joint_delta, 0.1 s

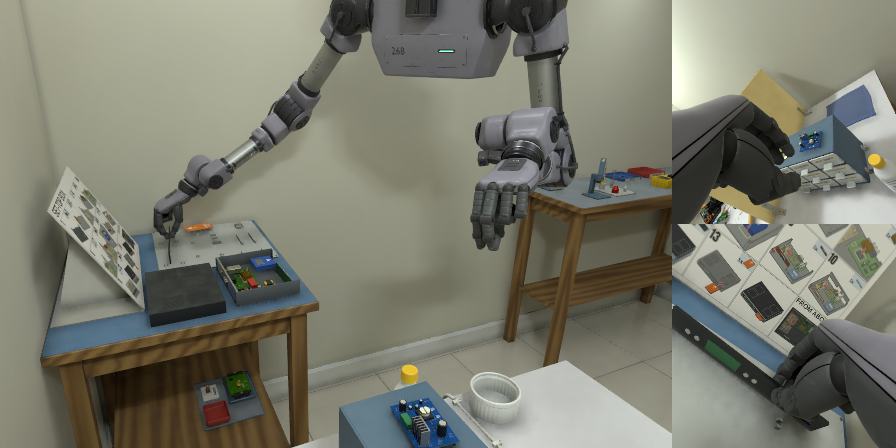R joints -8 40 58 34 -19 19, 349 -673 40, 6 -3 -100, 86 -51 7, 0, tips 15 40 124, 21 54 125, 5 53 125, -11 40 59, -27 38 54. L joints -15 11 132 0 -60 1, 437 316 292, 35 14 -93, -94 10 -33, 18, tips 15 -30 124, 22 -64 126, 5 -63 125, -11 -40 66, -27 -38 60. Torso joints 639. Base. Camera 1126 532 566, -75 -56 -34, -60 80 1

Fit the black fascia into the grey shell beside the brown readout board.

R455530565465480579500t502519492i499490496m500491495r500501497l500501498 L500500500500500500501t500500500i500500500m500500500r500500500l500500500 B500500500
